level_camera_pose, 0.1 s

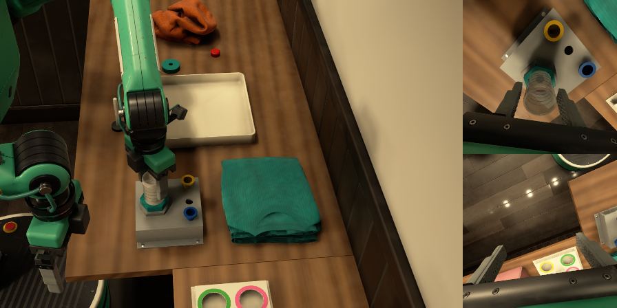R -236 810 558, 0 100 0, 11 0 99, 110. L -135 965 843, 0 100 0, 66 0 -75, 55. Base. Camera 1077, 2 72 70, 100 -3 0
R441703390500600500511500599110 L466741461500600500566500425055 B500500500

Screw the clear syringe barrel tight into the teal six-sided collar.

L466741461500600500566500425039
